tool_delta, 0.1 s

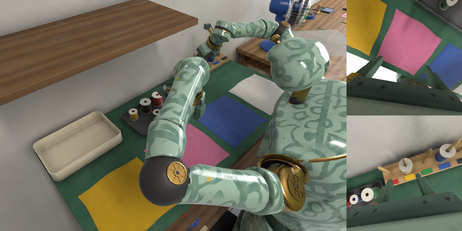R 132 563 987, -32 84 43, 80 -1 61, 61. L 45 530 494, 0 100 0, 53 0 85, 110. Base. Camera 1480, 0 69 72, 100 0 0

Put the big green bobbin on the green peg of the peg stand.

R491458495502500497500 L500500500500500500500 B500500500
